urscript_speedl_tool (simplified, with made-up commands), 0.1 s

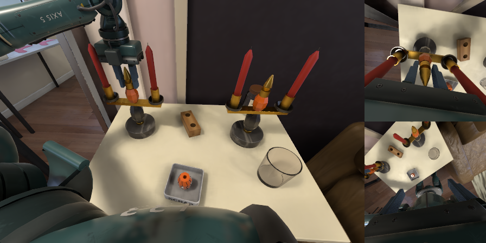R 170 -36 193, 0 100 0, 90 0 -43, 110. L -167 247 420, 1 100 0, 99 -1 -16, 33. Base. Head 26 45. Camera 455, 0 70 71, 100 0 0

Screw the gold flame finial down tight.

right: speedl(in_tool([0.000, 0.000, 0.000, 0.00, 0.00, 0.00]), a=5)
right: rq_move(0)
left: speedl(in_tool([-0.002, -0.007, 0.004, -0.02, 0.07, -2.14]), a=5)
left: rq_move(178)
set_base([0.000, 0.000, 0.00])
set_head([0.00, 0.00])
